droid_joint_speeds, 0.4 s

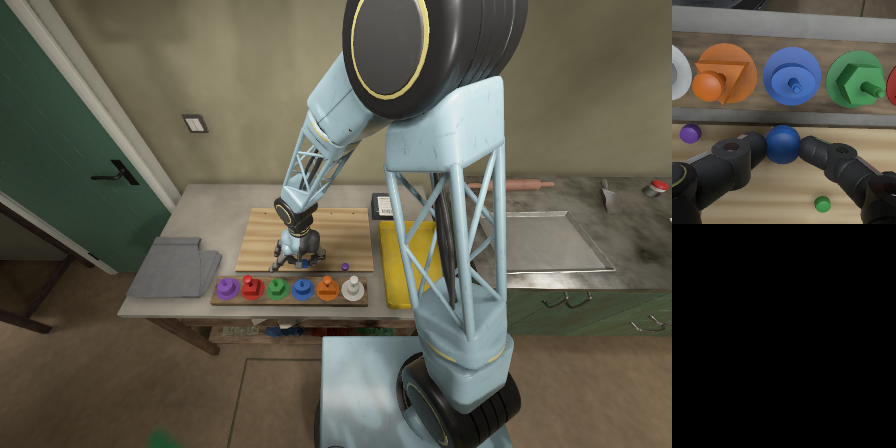R joints -27 25 13 129 -9 25 -42, 444 310 183, 0 3 -100, 1 100 3, 23, tips 0 -25 175, 30 102 174, 0 21 177, -30 94 176. Torso joints 629. Base. Camera 15 204 924, 62 0 -78, 0 -100 0

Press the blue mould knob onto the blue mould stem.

[-0.17, 0.03, -0.03, 0.08, -0.04, -0.12, 0.18, 0.94, 0.000, 0.000, 0.000, 0.000, 0.000, 0.000, 0.000, 0.000, 0.000, 0.000, 0.000, 0.000, 0.000, 0.000, 0.000, 0.000]
